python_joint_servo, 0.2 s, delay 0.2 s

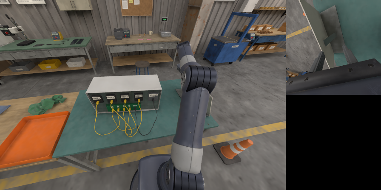R joints 9 46 39 -24 87 -19, 647 -189 352, 6 -42 -91, -15 89 -42, 53. Torso joints 591. Base. Head 0 45. Camera 24 152 760, 71 0 -70, 0 -100 0
arm.servo_j([0.164, 0.809, 0.687, -0.418, 1.511, -0.331])
arm.gripper.move(0.053)
torso.move(0.591)
base.move(0.000, 0.000, 0.000)
head.move(-0.001, 0.781)

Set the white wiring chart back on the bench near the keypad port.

base.move(0.018, -0.060, 0.007)
head.move(0.001, 0.780)
